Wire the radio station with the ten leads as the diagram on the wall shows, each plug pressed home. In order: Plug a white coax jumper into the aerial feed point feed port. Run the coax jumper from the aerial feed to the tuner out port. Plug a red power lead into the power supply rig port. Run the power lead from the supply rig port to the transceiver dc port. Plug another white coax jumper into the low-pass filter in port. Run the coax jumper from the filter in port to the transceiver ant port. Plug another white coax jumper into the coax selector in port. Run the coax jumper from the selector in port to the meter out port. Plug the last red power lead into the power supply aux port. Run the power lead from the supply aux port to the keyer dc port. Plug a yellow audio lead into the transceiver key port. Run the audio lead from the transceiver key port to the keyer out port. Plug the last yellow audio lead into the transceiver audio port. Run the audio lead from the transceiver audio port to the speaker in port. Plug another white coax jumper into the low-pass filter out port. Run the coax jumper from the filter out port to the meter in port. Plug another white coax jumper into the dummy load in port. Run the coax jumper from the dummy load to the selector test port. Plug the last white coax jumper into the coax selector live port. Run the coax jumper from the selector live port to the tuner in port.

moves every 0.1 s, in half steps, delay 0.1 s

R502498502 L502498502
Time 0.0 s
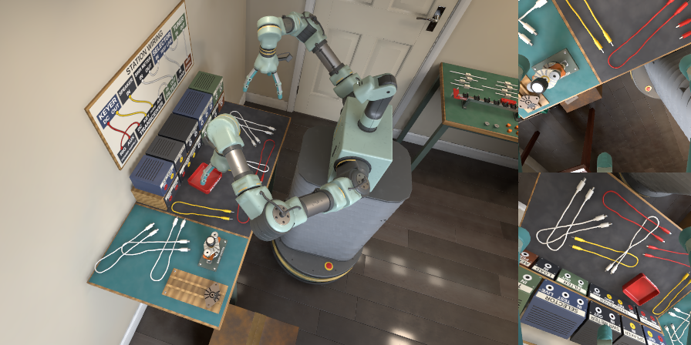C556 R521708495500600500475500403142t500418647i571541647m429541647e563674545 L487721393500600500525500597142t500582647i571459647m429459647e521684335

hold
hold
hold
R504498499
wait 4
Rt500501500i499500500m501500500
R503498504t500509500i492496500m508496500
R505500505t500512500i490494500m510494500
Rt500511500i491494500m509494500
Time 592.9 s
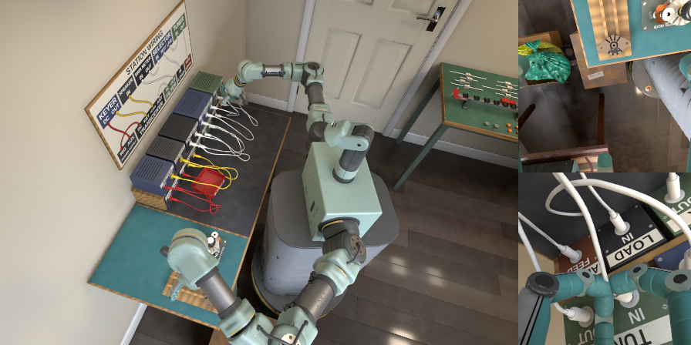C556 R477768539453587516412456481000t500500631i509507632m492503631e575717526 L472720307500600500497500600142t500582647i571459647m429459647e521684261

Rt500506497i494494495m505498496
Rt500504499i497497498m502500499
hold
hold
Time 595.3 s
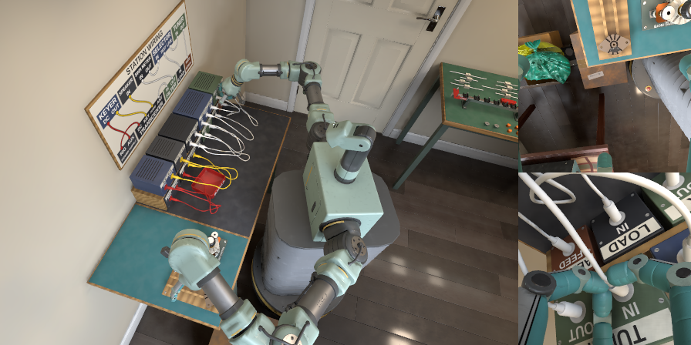C556 R474768540452586517413455481003t500497634i515502632m491503632e572717526 L473720307500600500497500600142t500582647i571459647m429459647e521684261

Rt500514490i482496490m513495490
hold
Rt500515489i481495489m514494489
Ri481493488m514494488
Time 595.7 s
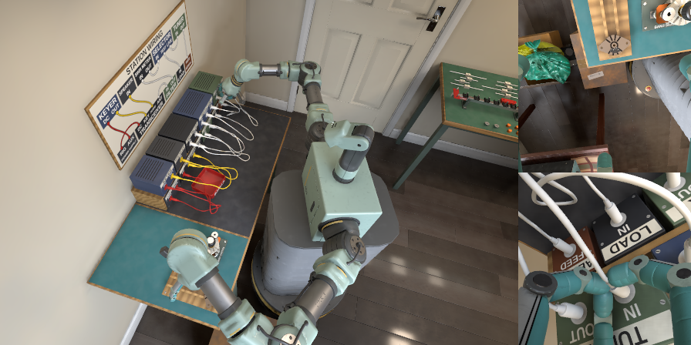C556 R474768540453586516412456481002t500497634i515503631m491504632e572717526 L472720307500600500497500600142t500582647i571459647m429459647e521684261

R496498497t500511491i483494490m512495490
R500498496498498501500t500499496i492499496m504500496
R503498496t500486500i501504500m495505500
R504498496t500483501i503505501m492507501
R507494496t500483501i504506502m491508502
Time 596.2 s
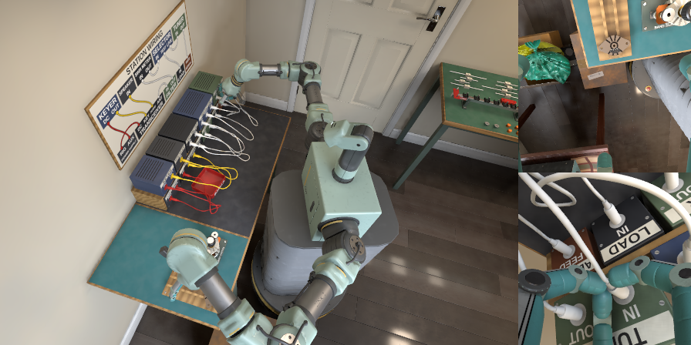C556 R474769540452586515413455481013t500486633i516506631m488505631e573717526 L472720307500600500497500600142t500582647i571459647m429459647e521684261

R507486496t500493500i502506502m491508502
R513478495498500496500t500499499i500503501
R522470491498500492500m495505501
R542462486495500482500
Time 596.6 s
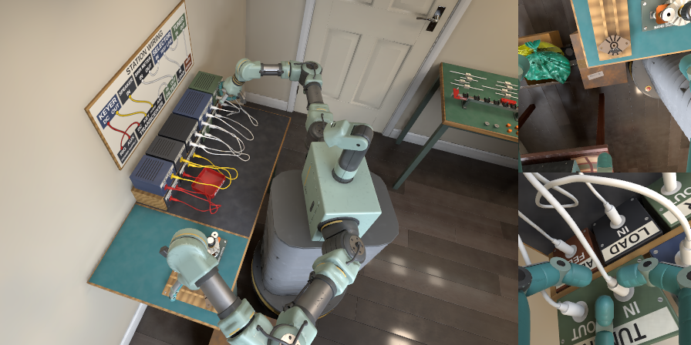C556 R476766539453587515412456481027t500479633i518510633m480512633e574717526 L472720307500600500497500600142t500582647i571459647m429459647e521684261

R564458481492500471500m501499500
R587452485488500463500m503497500
R604448492487500462500
R615444502488500463500m502498500
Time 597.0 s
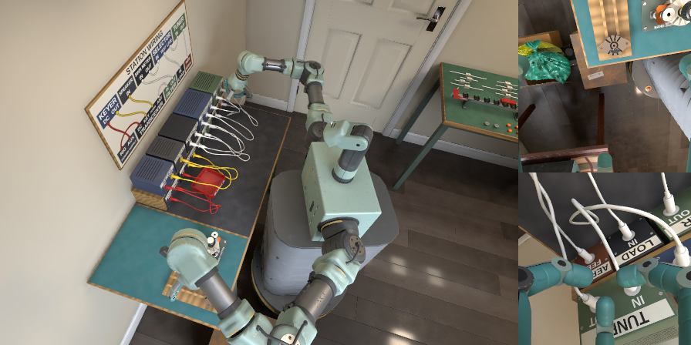C556 R491758537473596509405474483025t500480633i517510633m482511633e576716526 L472720307500600500497500600142t500582647i571459647m429459647e521684261

R622442510489500465500
R623442514489500465500e530496498
R624444516490500467500e530488496 Le496502502
R609450512490500471500e529476495
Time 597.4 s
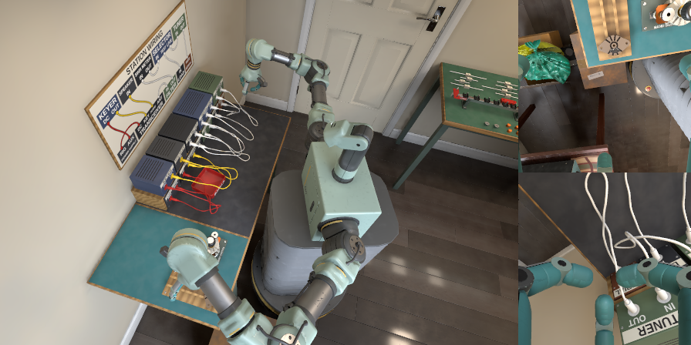C556 R513749539491600503402492484024t500480633i517510633m482510633e582714526 L472720307500600500497500600142t500582647i571459647m429459647e521684261

R586460510493500477500e529466495
R556474505495500485500e516470496
R528484502498500492500
hold
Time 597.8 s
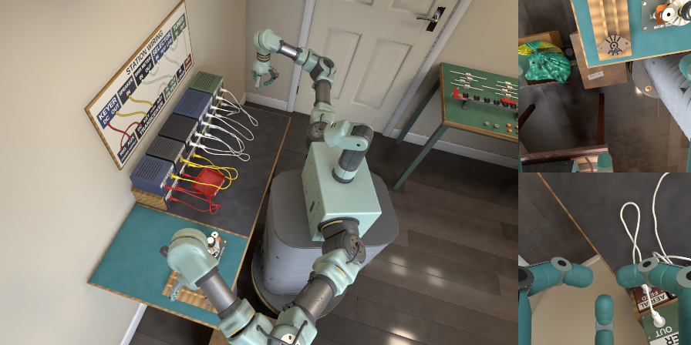C556 R522745540500600500401500484024t500480633i517510633m482510633e586710525 L472720307500600500497500600142t500582647i571459647m429459647e521684261

hold
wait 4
R505498497
hold
hold
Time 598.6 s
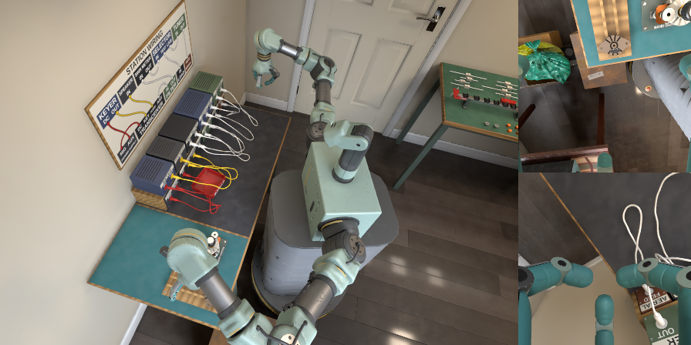C556 R522745540500600500401500484024t500480633i517510633m482510633e587709525 L472720307500600500497500600142t500582647i571459647m429459647e521684261

hold
hold
hold
hold
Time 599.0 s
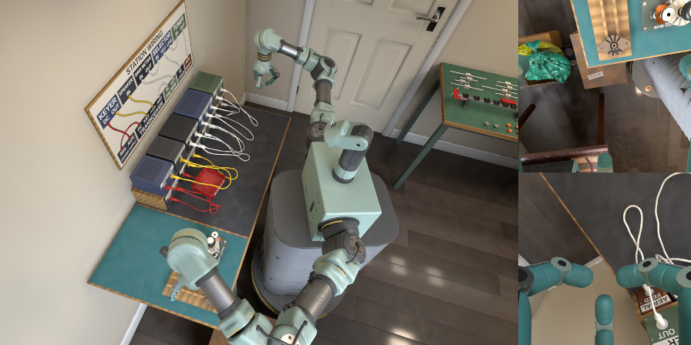C556 R522745540500600500401500484024t500480633i517510633m482510633e587709525 L472720307500600500497500600142t500582647i571459647m429459647e521684261

hold
hold
hold
hold
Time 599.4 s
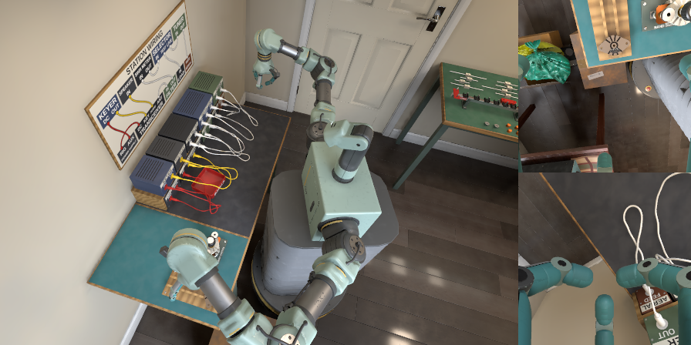C556 R522745540500600500401500484024t500480633i517510633m482510633e587709525 L472720307500600500497500600142t500582647i571459647m429459647e521684261

done
